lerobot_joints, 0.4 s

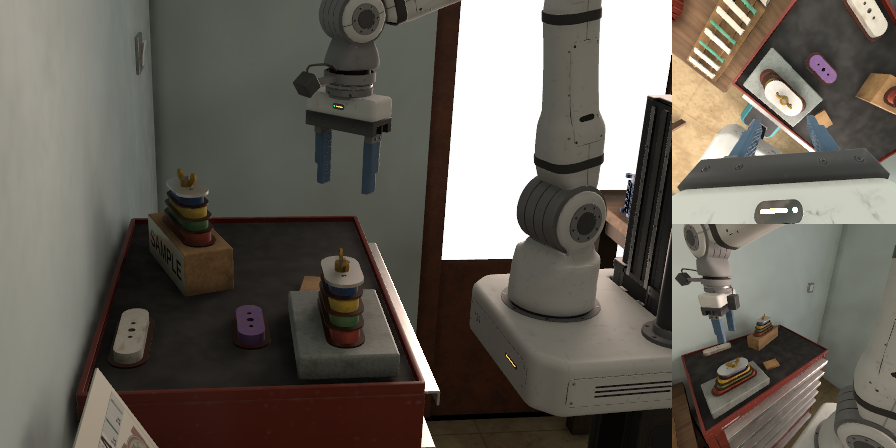R joints -17 0 107 0 73 -27, 448 116 1214, 0 0 -100, 69 -72 0, 65. Torso joints 540. Base. Camera 691 1250 1568, -19 -92 -34, -98 19 3
{"j1.pos": -16.7, "j2.pos": 0.3, "j3.pos": 106.9, "j4.pos": -0.2, "j5.pos": 72.6, "j6.pos": -27.0, "grip.pos": 59, "t1.pos": 540.4, "forward.pos": 0.0, "left.pos": 0.0, "turn_left.pos": 0.0}

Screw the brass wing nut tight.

{"done": true}
